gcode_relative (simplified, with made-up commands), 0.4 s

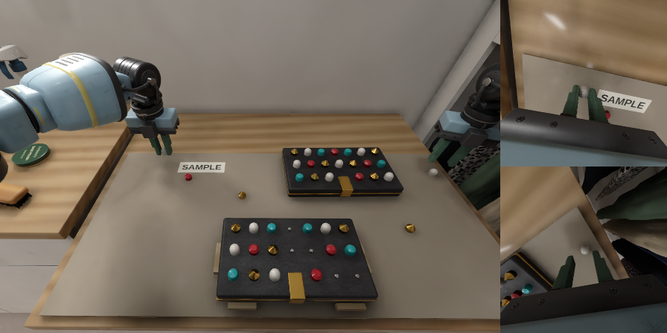R 609 -498 66, 0 1 -100, -34 -94 -1, 34. L 658 239 54, 1 0 -100, -1 -100 0, 18. Base. Head 0 46. Camera 184 0 477, 70 0 -72, 0 -100 0

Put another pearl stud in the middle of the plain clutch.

T2 G91 G1 X-50.7 Y-57.5 Z34.5 A-0.1 B0.2 C0.0 S0.0
